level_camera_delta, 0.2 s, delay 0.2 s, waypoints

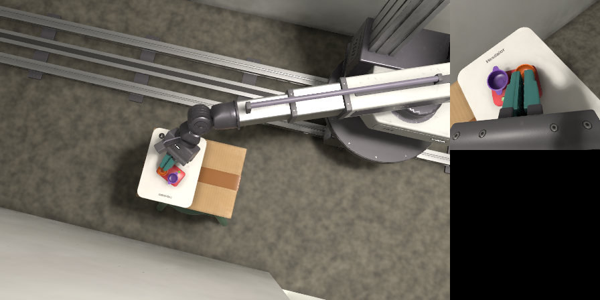R -171 1188 152, -56 58 -59, -73 0 68, 4. Base. Camera 1665, 0 99 16, 100 0 0

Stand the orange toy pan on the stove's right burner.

R500500500500500500508 B500500500
